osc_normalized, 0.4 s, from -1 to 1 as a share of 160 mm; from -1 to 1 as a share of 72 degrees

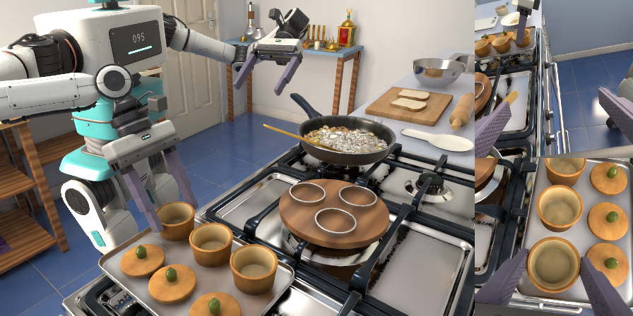R 475 -363 101, 45 -13 -88, -27 -96 0, 75. L 461 91 216, -17 -80 -57, -97 24 -5, 128. Base. Camera 811 -785 493, -38 80 -47, 91 42 -3

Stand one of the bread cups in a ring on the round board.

[0.195, 0.190, 0.330, -0.006, 0.001, 0.047, -0.16, 0.000, 0.000, 0.000, 0.000, 0.000, 0.000, -1.00, 0.000, 0.000, 0.000]
